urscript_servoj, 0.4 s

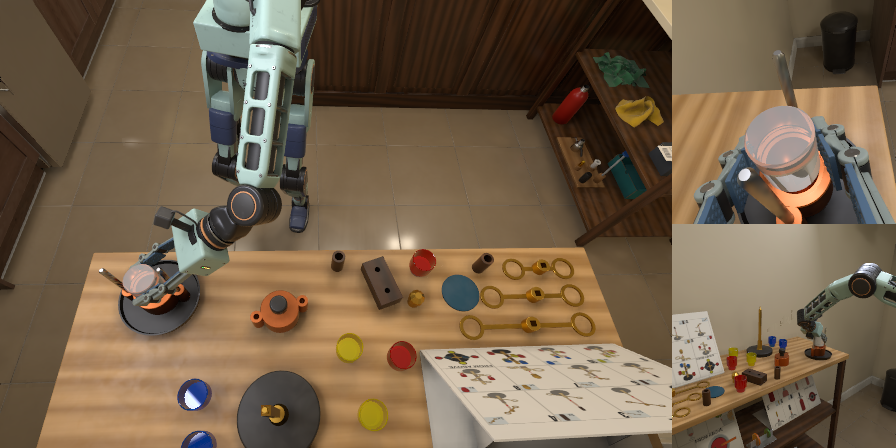R joints -35 67 -28 68 140 -49 112, 728 17 101, 41 -71 -58, -86 -50 0, 53. Torso joints 421. Camera 900 365 774, -48 -3 -88, -18 98 7
servoj([-0.6179, 1.1618, -0.4885, 1.1926, 2.4452, -0.8571, 1.9501])
rq_move(157)
set_torso([0.421])

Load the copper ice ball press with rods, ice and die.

servoj([-0.6159, 1.1862, -0.4859, 1.1867, 2.4410, -0.8458, 1.9694])
rq_move(175)
